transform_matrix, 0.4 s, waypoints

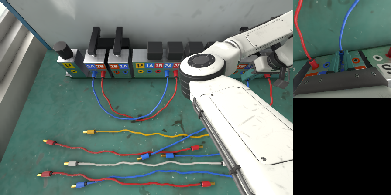R 794 -250 82, 13 0 -99, 0 100 0, 15. Base. Head 0 67. Camera 500 195 544, 39 0 -92, 0 -100 0
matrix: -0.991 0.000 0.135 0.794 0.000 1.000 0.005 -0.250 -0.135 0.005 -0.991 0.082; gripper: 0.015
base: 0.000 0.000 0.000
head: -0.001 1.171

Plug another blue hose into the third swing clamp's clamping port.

matrix: -0.984 0.001 0.180 0.815 0.000 1.000 -0.003 -0.250 -0.180 -0.003 -0.984 0.083; gripper: 0.000
